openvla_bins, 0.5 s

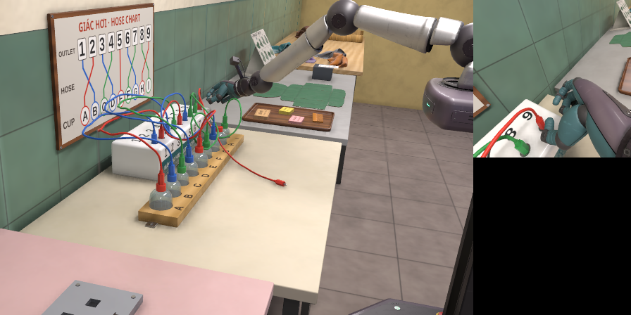R -108 -206 1756, -84 51 19, -7 -45 89, 14, tips 18 26 107, 17 68 108, 6 44 74, -10 41 70, -21 39 59. Base. Camera 566, 6 -93 -35

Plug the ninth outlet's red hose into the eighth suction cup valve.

172 80 126 174 65 110 38 128 128 128 128 128 128 128 128 128 128 127 127 128 128 128 128 128 128
